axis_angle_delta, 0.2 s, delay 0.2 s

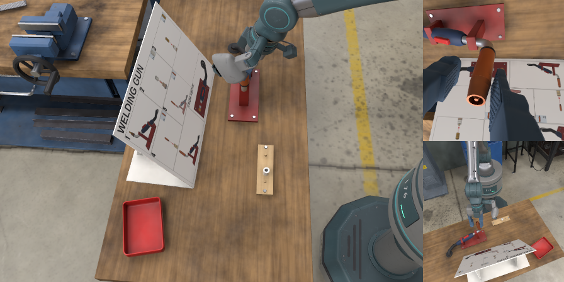R 648 -155 212, 32 -8 -94, 27 96 1, 42. Base. Camera 568 440 928, 14 -47 -87, -98 -19 -6

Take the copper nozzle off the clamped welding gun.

position: -0.1 -0.3 -1.4; rotation: 0.15 0.39 -0.91 0.5
base: 0.0 0.0 0.0
